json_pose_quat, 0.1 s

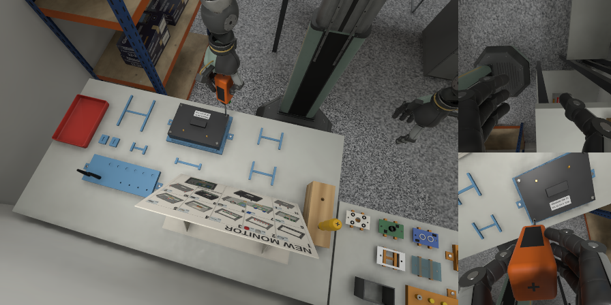R 384 -348 227, 2 0 -100, -30 -95 0, 36, tips 0 -28 145, 23 22 146, 0 26 146, -23 24 146. L 330 224 130, -1 0 -100, 99 -11 -1, 69, tips 0 44 145, 23 -43 147, 0 -43 147, -23 -43 147. Base. Camera 782 -214 789, -33 -11 -94, -26 97 -2
{"right": {"position": [0.384, -0.348, 0.227], "rotation": [0.001, -0.988, 0.153, -0.008], "gripper": 0.036, "thumb": [0.000, -0.028, 0.145], "index": [0.023, 0.022, 0.146], "middle": [0.000, 0.026, 0.146], "ring": [-0.023, 0.024, 0.146]}, "left": {"position": [0.330, 0.224, 0.130], "rotation": [0.004, -0.744, -0.668, 0.001], "gripper": 0.069, "thumb": [0.000, 0.044, 0.145], "index": [0.023, -0.043, 0.147], "middle": [0.000, -0.043, 0.147], "ring": [-0.023, -0.043, 0.147]}, "base": [0.000, 0.000, 0.000]}

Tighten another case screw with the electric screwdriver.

{"right": {"position": [0.384, -0.349, 0.226], "gripper": 0.021, "thumb": [0.000, 0.001, 0.133], "index": [0.023, 0.008, 0.142], "middle": [0.000, 0.008, 0.141], "ring": [-0.023, 0.007, 0.140]}}
